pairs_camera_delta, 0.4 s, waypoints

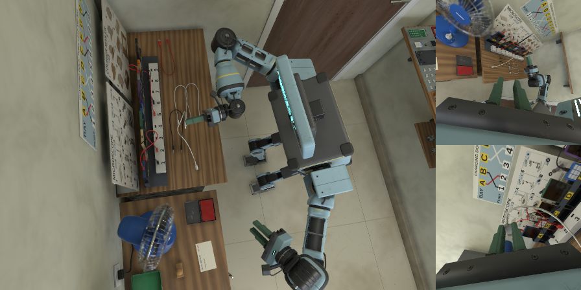R -121 -96 1212, -95 26 -17, -22 -20 95, 15. L 125 275 989, -60 -49 63, 27 -87 -42, 22. Base. Camera 1436, 11 -28 -95

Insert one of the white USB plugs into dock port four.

R: position x=-55 y=-14 z=+81 rotation rx=+32.5 ry=+1.1 rz=+5.2 grip=-15 | L: position x=+0 y=+0 z=+0
